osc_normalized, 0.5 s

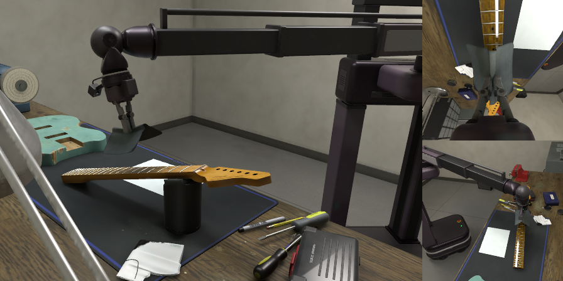R 461 -982 210, 17 22 -96, -81 58 -1, 3. Camera 1304 -842 484, -94 6 -34, 5 100 3

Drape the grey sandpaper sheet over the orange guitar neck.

[-0.016, 0.014, -0.002, 0.005, 0.013, 0.000, 0.84]
